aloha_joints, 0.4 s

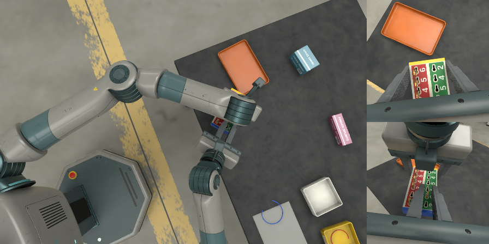R joints 71 16 -59 100 -139 74 37, 758 71 146, 67 46 -59, 57 -82 -1, 18. L joints 90 12 -75 61 -119 99 78, 825 133 107, 30 20 -93, 57 -82 0, 80. Torso joints 579. Camera 569 43 1038, 5 10 -99, 91 -42 0
[1.568, 0.216, -1.307, 1.056, -2.079, 1.728, 1.362, 0.62, 1.245, 0.286, -1.032, 1.748, -2.417, 1.284, 0.652, 0.14, 0.579]

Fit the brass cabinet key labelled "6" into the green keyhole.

[1.569, 0.215, -1.305, 1.054, -2.075, 1.730, 1.361, 0.54, 1.252, 0.309, -1.020, 1.800, -2.402, 1.317, 0.669, 0.14, 0.579]
